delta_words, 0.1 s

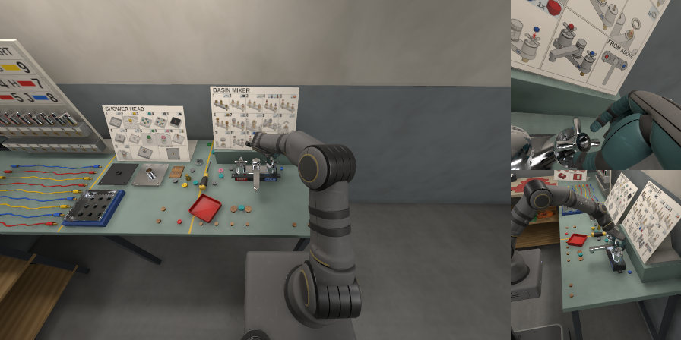R 82 596 564, -1 100 2, 69 -1 72, 19, tips 13 18 104, 12 61 106, 6 36 62. Base. Head 0 50. Camera 1527, 0 77 64, 100 0 0

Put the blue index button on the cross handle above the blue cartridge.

R up 26 tipaway 0t500500500i500500500m500501500 B500500500
